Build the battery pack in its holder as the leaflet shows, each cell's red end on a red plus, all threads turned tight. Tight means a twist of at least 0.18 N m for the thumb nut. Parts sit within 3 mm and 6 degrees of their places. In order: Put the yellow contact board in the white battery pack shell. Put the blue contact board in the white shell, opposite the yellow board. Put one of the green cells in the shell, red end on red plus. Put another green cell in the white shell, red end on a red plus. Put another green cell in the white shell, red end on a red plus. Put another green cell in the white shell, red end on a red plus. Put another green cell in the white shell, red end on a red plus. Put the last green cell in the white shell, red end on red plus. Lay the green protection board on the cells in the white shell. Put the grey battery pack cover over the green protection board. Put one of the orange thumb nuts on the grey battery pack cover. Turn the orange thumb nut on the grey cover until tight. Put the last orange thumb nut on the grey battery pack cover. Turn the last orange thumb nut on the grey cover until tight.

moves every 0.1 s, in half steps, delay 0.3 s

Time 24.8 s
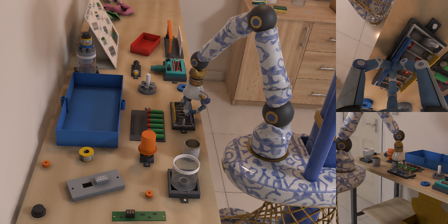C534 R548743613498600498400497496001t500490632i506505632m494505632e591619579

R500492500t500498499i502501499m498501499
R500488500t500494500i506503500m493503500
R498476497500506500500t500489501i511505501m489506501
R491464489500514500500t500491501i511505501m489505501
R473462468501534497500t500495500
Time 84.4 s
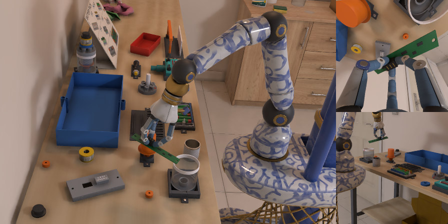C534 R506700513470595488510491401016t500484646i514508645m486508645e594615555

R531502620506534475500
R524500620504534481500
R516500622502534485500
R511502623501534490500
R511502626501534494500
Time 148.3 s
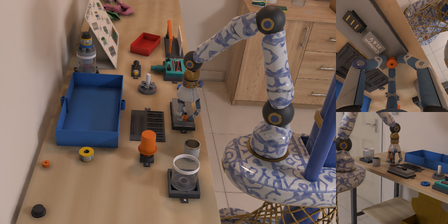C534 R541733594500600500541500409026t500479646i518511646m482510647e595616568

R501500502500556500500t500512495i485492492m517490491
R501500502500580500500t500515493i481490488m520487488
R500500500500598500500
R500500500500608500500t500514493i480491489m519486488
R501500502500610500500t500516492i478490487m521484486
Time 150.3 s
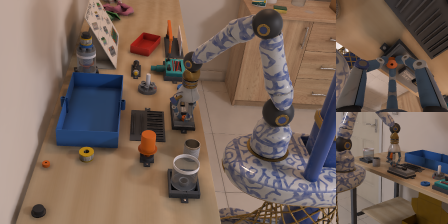C534 R541734594500600501480500598019t500482645i516508646m486510646e591616560

R500500500500610500500t500515492i477495488m515482488
R500500500500612500500t500518491i474495486m517480486
R501500502500606500500t500520489i471495483m519478484
R500500500500580500500i472498484m518475483
R500498500500554500500i472502486m516471483
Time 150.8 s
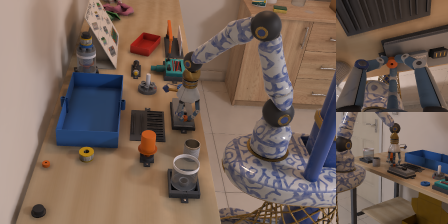C534 R541734594500600500573500569019t500481646i517504646m488512646e589617557

R502500499500490500500i473505488m514468483
Rt501519490i475507489m513466483
hold
Rt501519490i475508489m515466482
hold
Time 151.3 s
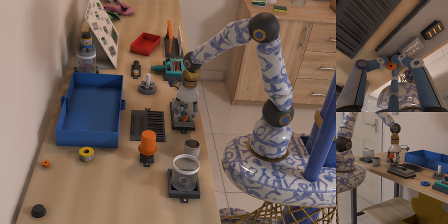C534 R541734595500600500593500536017t500483645i513500643m489515646e587617555

R501500494500500500500t501519490i475509489m516466481
R502498492500506500500
R502498489498510501500
R502500489498514501500t501520489i483496490
R500500493500516500500i497489496
R499500491500516500500t501522488i495480491m513471484
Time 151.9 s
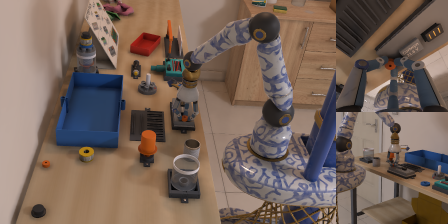C534 R541734595500600500593499536017t500481646i508511644m488514646e588617555

R497500492498516501500
R496500493498516501500t501523488i494485493m509471485
R496500493500516500500
R496500493499516498500
R497500495499516498500t501524488i492486492m508472486
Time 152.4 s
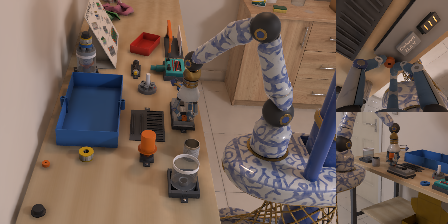C534 R541734594500600500598500521017t500478647i500513641m492511645e588617554

R496500498500516500500
R496502498500516500500t501524487i491485491
R496502498500516500500
R496500498500514500500t501524488m510475487
Rt501525487m509475487
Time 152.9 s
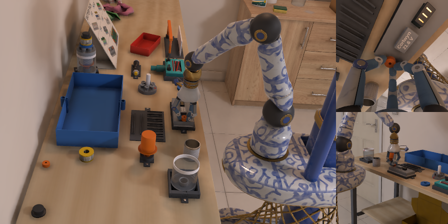C534 R542733594500600500600500506016t500478647i501513641m489509645e588617553

Rt501525487
R500500500t501525487
Rt501525487
Rt502525487m509476488
Rt502525487
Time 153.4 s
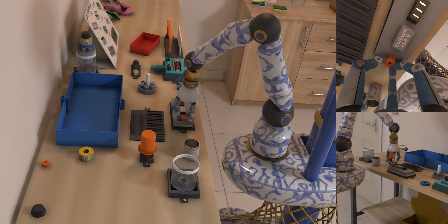C534 R542733593500600500600500497016t500478647i501512640m489509645e588617553

Rt502525487
Rt501518492i492491494m510485492
R495500503500496500500t500505498i498497498m502495498
R492500505500490500500t500499500i501500500m499500500
R493500504500482500500t500498500i502500500m498499500
R494500502500466500500t500497500i502499500m498499499
R496498500500432500500t500497500i503499500m498498499
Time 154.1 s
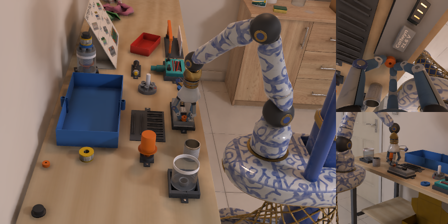C534 R542733594500600500600500499018t500477647i501514641m489511646e588617553

R497498502500402500500t500499500i504498501
R498496501501388502500t500501500
R498496501501390502500t500502500i503498501
R500500500500406500500i503497501m502499499
R497504499500430500500
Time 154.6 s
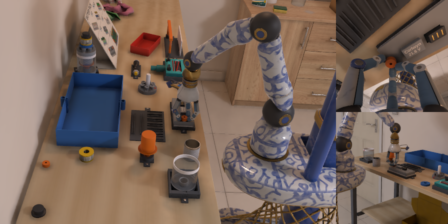C534 R541733594500600500585500553024t500474647i502516640m484511646e588617556

R499502498500462500500m501500500
Rm502500500
Ri504497501
Rm501500500
Rt500504500i513493506m497500501
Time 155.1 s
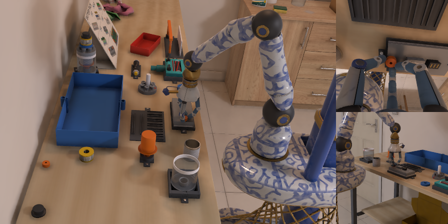C534 R541733594500600500536500593022t500476647i503515640m485510645e590616559

Rt500505500i515495506
R499502498500504500500t500506500i513496505
Rt500504498i496495498m506496498
R501500502500506500500t500512494i485490492m516490491
R499500503500508500500t500518490i477486486m523486485
R500500500500510500500t500514493i485490491m517490490
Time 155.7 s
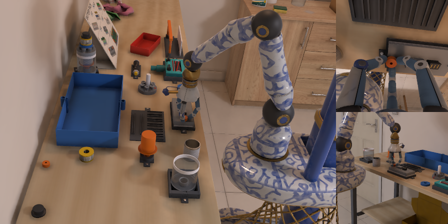C534 R541733594500600500537500593024t500479647i517511646m483510646e590616559

R500498500500516500500m516491491
R500498500500524500500t500513494
R500500500500526500500m515490491
R500500500500526500500
R498500501500528500500t500515493i480492489m516487490
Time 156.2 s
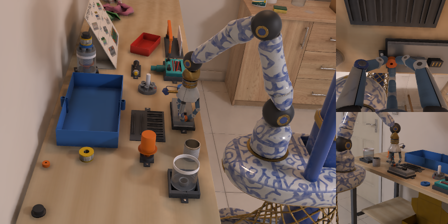C534 R541733594500600500545500589019t500481646i515508645m486509645e589617558

R498500501500528500500t500517491i477491486m517485487
R498500501500526500500t500519490i474491485m519482486
R498500501500524500500
R499498503500520500500m517480485
R500500500500498500500i473493484
